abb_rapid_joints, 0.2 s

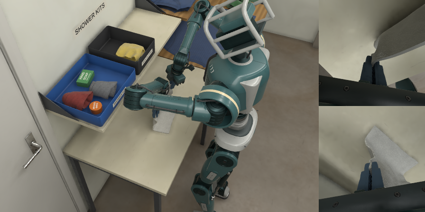R joints 93 35 -118 125 -116 67 -141, 368 -116 954, 21 1 -98, -83 53 -17, 3. L joints 96 18 -125 111 -103 66 -133, 375 86 926, 10 13 -99, -75 -64 -16, 3. Torso joints 499. Base. Camera -107 1062 2255, 28 -59 -76, -91 -41 -1
T_ROB_R: MoveAbsJ [93.2,34.8,-118.3,124.5,-116.4,67.4,-141.4], vmax, fine, tool0;
T_ROB_R: g_MoveTo 3.3;
T_ROB_L: MoveAbsJ [95.9,18.3,-124.6,111.5,-103.1,65.8,-133.2], vmax, fine, tool0;
T_ROB_L: g_MoveTo 3.1;
Set_torso [499.5];
Set_base [0.0,0.0,0.0];

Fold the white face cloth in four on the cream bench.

T_ROB_R: MoveAbsJ [91.2,33.9,-119.3,120.9,-120.3,65.6,-141.7], vmax, fine, tool0;
T_ROB_R: g_MoveTo 4.0;
T_ROB_L: MoveAbsJ [94.0,17.2,-125.7,107.7,-106.3,64.3,-133.4], vmax, fine, tool0;
T_ROB_L: g_MoveTo 4.3;
Set_base [0.0,-0.1,0.0];
